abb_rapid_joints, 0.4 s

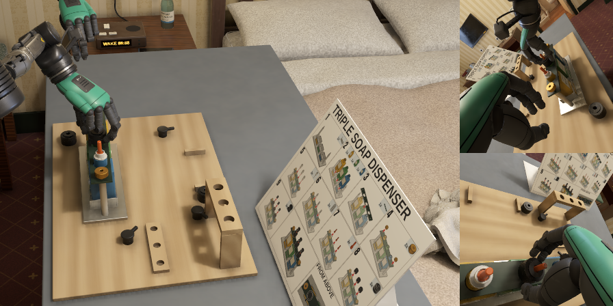R joints 133 10 -106 100 86 -94 119, 496 26 141, 0 0 -100, 83 -56 0, 41, tips 15 19 124, 24 74 125, 7 75 125, -10 40 66, -21 39 59. L joints 122 83 -95 101 140 -73 -64, 472 281 202, 13 -27 -96, -16 94 -28, 20, tips 15 -29 125, 24 -64 125, 6 -64 126, -10 -40 66, -21 -39 59. Torso joints 171. Base. Camera 483 -1174 902, 20 80 -56, 98 -22 4
T_ROB_R: MoveAbsJ [133.1,9.8,-106.4,99.6,85.8,-93.6,119.1], vmax, fine, tool0;
T_ROB_R: g_MoveTo 40.6;
T_ROB_R: Set_thumb [14.6,19.1,124.1];
T_ROB_R: Set_index [23.7,74.4,125.2];
T_ROB_R: Set_middle [6.8,75.0,125.0];
T_ROB_R: Set_ring [-9.8,40.3,66.0];
T_ROB_R: Set_little [-21.1,39.1,59.4];
T_ROB_L: MoveAbsJ [121.9,83.2,-94.8,101.2,140.1,-73.5,-63.8], vmax, fine, tool0;
T_ROB_L: g_MoveTo 20.3;
T_ROB_L: Set_thumb [15.1,-29.1,124.6];
T_ROB_L: Set_index [24.1,-64.4,125.3];
T_ROB_L: Set_middle [6.2,-64.4,125.8];
T_ROB_L: Set_ring [-10.0,-40.0,66.0];
T_ROB_L: Set_little [-21.1,-39.3,59.2];
Set_torso [171.0];
Set_base [0.0,0.0,0.0];

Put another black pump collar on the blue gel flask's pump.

T_ROB_R: MoveAbsJ [135.9,10.5,-104.8,97.6,88.1,-94.6,114.7], vmax, fine, tool0;
T_ROB_R: g_MoveTo 49.4;
T_ROB_R: Set_thumb [14.6,14.6,124.1];
T_ROB_R: Set_index [23.7,78.8,125.2];
T_ROB_R: Set_middle [6.8,79.4,125.0];
T_ROB_R: Set_ring [-9.9,40.8,65.6];
T_ROB_R: Set_little [-20.9,39.2,59.5];
T_ROB_L: MoveAbsJ [121.8,83.2,-94.9,101.2,140.1,-73.4,-63.9], vmax, fine, tool0;
T_ROB_L: g_MoveTo 20.1;
T_ROB_L: Set_thumb [15.1,-28.9,124.6];
T_ROB_L: Set_middle [6.2,-64.3,125.8];
T_ROB_L: Set_ring [-10.0,-40.0,66.2];
T_ROB_L: Set_little [-21.6,-39.3,58.7];
Set_base [0.0,0.2,0.0];
